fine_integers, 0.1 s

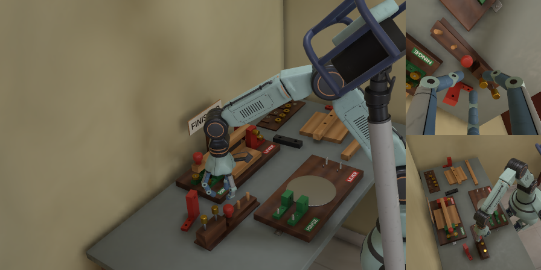R 430 246 147, -1 1 -100, -25 97 2, 42, tips 0 -29 147, 24 14 147, -25 14 146. Base. Camera -385 1229 1150, 57 -64 -52, -78 -62 -9
43001,24624,14686,3959,-31100,-236,4158,0,-2886,14659,2446,1420,14669,-2539,1449,14617,0,0,0

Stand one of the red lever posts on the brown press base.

48263,25127,14585,3796,-31166,-156,4197,0,-2948,14653,2468,1453,14598,-2557,1447,14612,-23,-14,-1
